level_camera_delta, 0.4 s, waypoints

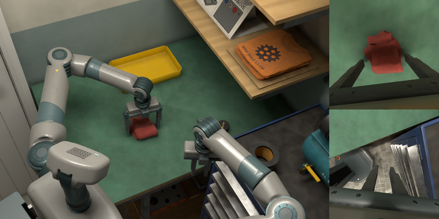R 165 1257 718, 0 100 0, 100 0 -5, 34. L -52 1414 1028, 0 100 0, 95 1 32, 128. Base. Camera 1449, 2 78 62, 100 -3 0

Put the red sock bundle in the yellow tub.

R500500500 L500523500500499499477 B500500500
